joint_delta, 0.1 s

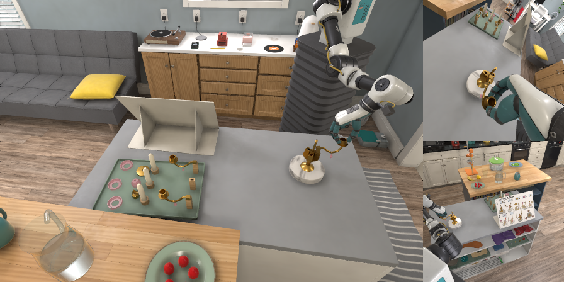R joints 50 18 52 -16 -111 112, 528 -482 176, 18 6 -98, -64 -75 -16, 19, tips 14 30 124, 23 64 125, 6 64 125, -10 43 56, -22 42 51. Torso joints 462. Base. Camera 937 -1201 798, -68 29 -68, 42 91 -3

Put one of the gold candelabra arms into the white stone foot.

R494503511510495500485t503521493i499486495m500493497r500499501l501499501 B500500500
